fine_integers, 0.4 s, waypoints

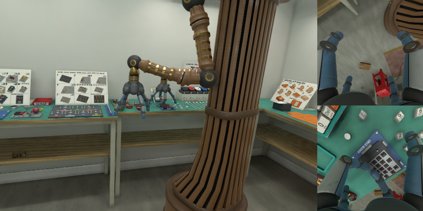R 589 -16 817, 0 0 -100, -94 34 0, 9, tips 0 -15 163, 127 0 171, 0 14 163, -126 0 171. L 199 538 915, 0 0 -100, 0 -100 0, 195, tips 0 110 179, 110 0 179, 0 -110 179, -110 0 179. Base. Camera -855 1211 1276, 75 -62 -25, -62 -78 7
58857,-1635,81744,18075,-25683,9,936,0,-1470,16305,12677,3,17125,-35,1426,16330,-12614,2,17115,19889,53833,91487,31416,-2,-31,19540,0,10977,17882,10981,0,17880,0,-10984,17878,-10984,1,17878,0,0,0

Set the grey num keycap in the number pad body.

58849,-1655,81211,18072,-25681,13,0,0,-1245,16119,12645,3,17142,-36,1051,16056,-12618,2,17110,19876,53827,91488,31417,-3,-24,19540,0,10979,17881,10985,0,17878,0,-10986,17877,-10984,1,17878,-7,-5,-1
